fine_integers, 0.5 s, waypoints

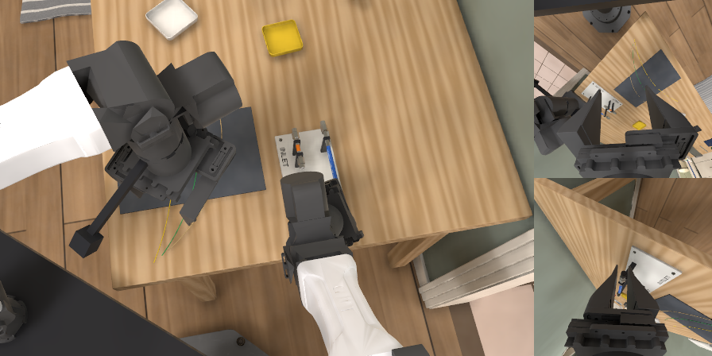R 453 -82 62, 66 0 -75, -56 67 -49, 17. L 302 137 253, 4 -1 -100, -1 100 -1, 75. Camera 201 -80 912, 29 17 -94, 49 -87 -1
45265,-8233,6242,-9980,22431,-3736,1726,30247,13699,25301,-180,31023,-213,7500

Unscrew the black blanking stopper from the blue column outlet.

44883,-8180,6024,-7933,25639,6867,1728,30256,13701,25298,-182,31024,-212,7500
